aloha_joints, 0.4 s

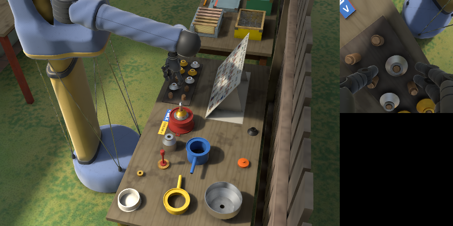R joints 80 14 -119 113 -65 -21 55, 509 34 58, 0 0 -100, -67 74 0, 79, tips 0 -52 176, 15 50 178, -15 50 178. Torso joints 880. Base. Camera 698 -1681 1507, -9 70 -71, 100 9 -4
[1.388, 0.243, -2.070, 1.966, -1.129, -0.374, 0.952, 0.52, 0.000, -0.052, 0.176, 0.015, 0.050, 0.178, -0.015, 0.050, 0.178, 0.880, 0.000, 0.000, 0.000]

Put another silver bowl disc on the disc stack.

[1.350, 0.242, -2.085, 1.925, -1.102, -0.398, 0.912, 0.41, 0.000, -0.043, 0.176, 0.015, 0.041, 0.178, -0.015, 0.041, 0.178, 0.879, 0.000, 0.000, 0.000]
